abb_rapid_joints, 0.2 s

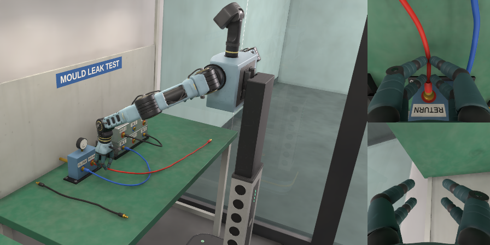R joints 82 91 -114 123 26 -49 -12, 454 -419 208, 61 -22 -76, 28 96 -6, 44, tips 19 -30 131, 19 30 131, -19 30 131, -19 -30 131. L joints 61 52 -93 67 82 -56 -73, 506 385 62, 7 0 -100, 2 100 0, 2, tips 19 9 132, 19 -10 132, -19 -10 133, -19 10 133. Torso joints 903. Base. Camera -481 1637 948, 39 -84 -38, -90 -44 7
T_ROB_R: MoveAbsJ [82.4,91.0,-113.9,123.4,26.1,-49.3,-12.3], vmax, fine, tool0;
T_ROB_R: g_MoveTo 44.5;
T_ROB_R: Set_thumb [18.7,-30.4,131.2];
T_ROB_R: Set_index [18.6,30.3,130.8];
T_ROB_R: Set_middle [-18.6,30.3,130.8];
T_ROB_R: Set_ring [-18.6,-30.2,130.9];
T_ROB_L: MoveAbsJ [61.4,52.5,-93.3,67.3,82.0,-55.7,-73.2], vmax, fine, tool0;
T_ROB_L: g_MoveTo 2.4;
T_ROB_L: Set_thumb [19.0,8.7,132.3];
T_ROB_L: Set_index [18.6,-9.8,132.4];
T_ROB_L: Set_middle [-18.6,-10.4,132.6];
T_ROB_L: Set_ring [-18.6,9.8,132.5];
Set_torso [903.0];
Set_base [0.0,0.0,0.0];

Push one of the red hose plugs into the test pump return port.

T_ROB_R: MoveAbsJ [82.4,90.4,-113.9,122.9,26.4,-49.2,-12.3], vmax, fine, tool0;
T_ROB_R: Set_thumb [18.7,-30.3,131.2];
T_ROB_R: Set_index [18.6,29.9,130.8];
T_ROB_R: Set_middle [-18.6,30.8,130.9];
T_ROB_R: Set_ring [-18.6,-30.7,131.1];
T_ROB_L: MoveAbsJ [61.6,49.0,-92.5,61.7,83.2,-56.2,-75.9], vmax, fine, tool0;
T_ROB_L: g_MoveTo 0.0;
T_ROB_L: Set_thumb [18.9,-27.9,104.5];
T_ROB_L: Set_index [18.6,38.9,86.6];
T_ROB_L: Set_middle [-18.6,37.2,86.7];
T_ROB_L: Set_ring [-18.6,-37.8,86.7];
Set_base [-0.1,0.0,0.0];
